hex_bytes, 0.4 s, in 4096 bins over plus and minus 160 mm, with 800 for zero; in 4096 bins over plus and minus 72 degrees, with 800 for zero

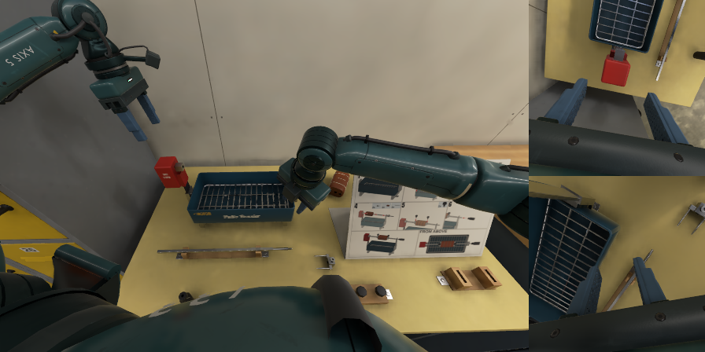R 77 398 313, -7 97 21, 67 21 -72, 41. L -289 242 425, 14 99 0, 2 0 -100, 72. Base. Head 18 44. Camera 589, 0 69 72, 100 0 0

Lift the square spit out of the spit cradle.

58894AB667696F5B1AA0D80080080080080080058B800800800800800
